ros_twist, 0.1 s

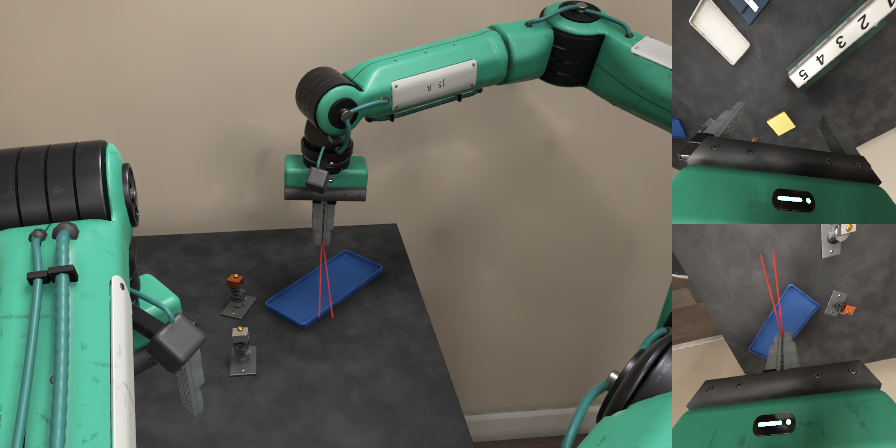R 617 95 131, 8 1 -100, 64 77 6, 1. L 398 500 216, 0 0 -100, 0 100 0, 110. Camera 45 606 603, 63 -59 -51, -69 -73 0

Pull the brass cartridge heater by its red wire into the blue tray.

right_twist: {linear: {x: 0.033, y: -0.068, z: -0.009}, angular: {x: 0.02, y: 0.08, z: -0.67}}
right_gripper: {position: 0.000}
left_twist: {linear: {x: 0.000, y: 0.000, z: 0.000}, angular: {x: 0.00, y: 0.00, z: 0.00}}
left_gripper: {position: 0.110}
